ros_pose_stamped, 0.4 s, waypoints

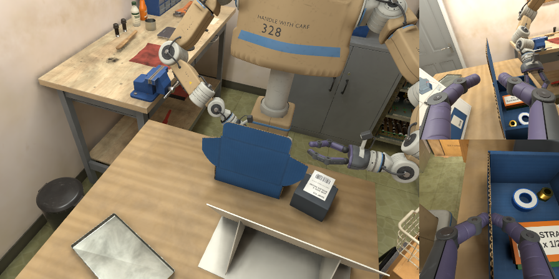R 280 -12 58, 5 78 -63, 100 -6 0, 0, tips 0 -6 145, 0 7 146. L 445 160 278, -2 -100 -7, -99 3 -16, 25, tips 0 21 146, 0 -20 146. Base. Camera 1150 59 887, -70 -22 -68, -33 94 4
right_pose: {position: {x: 0.2797, y: -0.0121, z: 0.0583}, orientation: {x: -0.656, y: -0.620, z: -0.314, w: 0.294}}
right_gripper: {position: 0.0000}
right_thumb: {thumb_x: 0.0000, thumb_y: -0.0063, thumb_z: 0.1453}
right_index: {index_x: 0.0000, index_y: 0.0074, index_z: 0.1460}
left_pose: {position: {x: 0.4447, y: 0.1603, z: 0.2785}, orientation: {x: 0.468, y: -0.563, z: 0.515, w: 0.446}}
left_gripper: {position: 0.0245}
left_thumb: {thumb_x: 0.0000, thumb_y: 0.0209, thumb_z: 0.1457}
left_index: {index_x: 0.0000, index_y: -0.0202, index_z: 0.1461}
base: {forward: 0.0000, left: 0.0000, turn_left: 0.000}

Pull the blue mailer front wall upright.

right_pose: {position: {x: 0.2798, y: -0.0124, z: 0.0586}, orientation: {x: -0.656, y: -0.619, z: -0.314, w: 0.295}}
right_thumb: {thumb_x: 0.0000, thumb_y: 0.0076, thumb_z: 0.1378}
right_index: {index_x: 0.0000, index_y: -0.0147, index_z: 0.1338}
left_pose: {position: {x: 0.4444, y: 0.0945, z: 0.2786}, orientation: {x: 0.471, y: -0.560, z: 0.517, w: 0.444}}
left_gripper: {position: 0.0165}
left_thumb: {thumb_x: 0.0000, thumb_y: 0.0146, thumb_z: 0.1446}
left_index: {index_x: 0.0000, index_y: -0.0127, index_z: 0.1448}
